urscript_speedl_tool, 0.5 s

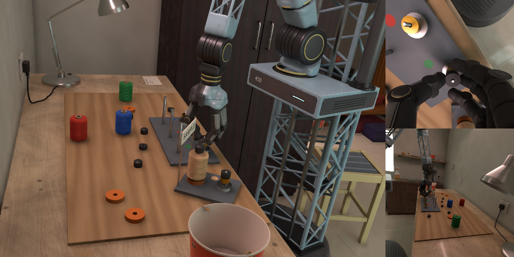R 91 545 1164, -1 100 0, 92 0 -40, 21, tips 0 -18 175, 30 10 175, 0 26 178, -30 8 175. Camera 623, 4 41 91, 99 -11 0

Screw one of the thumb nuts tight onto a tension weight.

speedl(in_tool([0.006, 0.000, 0.001, 0.00, 0.01, 1.74]), a=5)
rq_move(246)
set_thumb([0.000, 0.000, 0.000])
set_index([0.000, 0.000, 0.000])
set_middle([0.000, -0.003, -0.002])
set_ring([0.000, 0.000, 0.000])
